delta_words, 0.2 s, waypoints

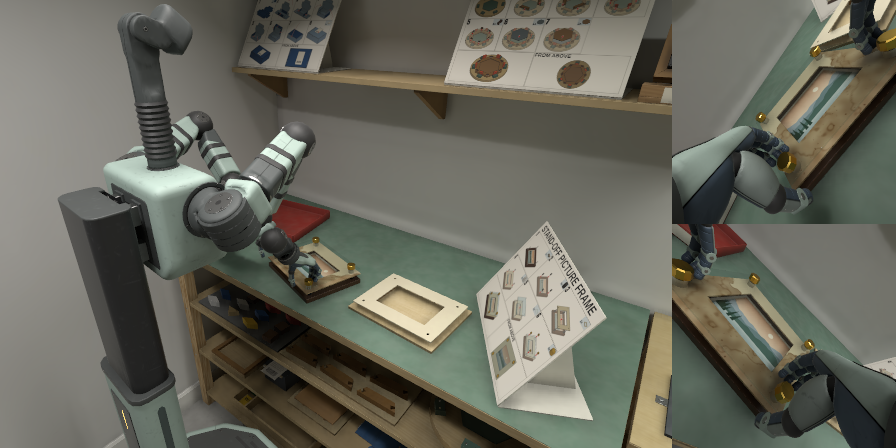R -104 689 1050, -4 100 6, 79 0 61, 49, tips 13 8 104, 18 70 105, 4 70 105, -10 71 102. L -218 689 1218, 4 100 -5, -87 0 -50, 52, tips 12 -8 104, 18 -72 105, 4 -73 105, -11 -71 102. Base. Camera 1617, 0 43 90, 100 1 0

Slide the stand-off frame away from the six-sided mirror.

R left 1 down 1 near 20 ccw 8 close 2t500500500i500500500m500495498r500500500 L left 26 down 1 near 39 ccw 9 close 14t500501500i500501500m500504500r500500500 B500501500
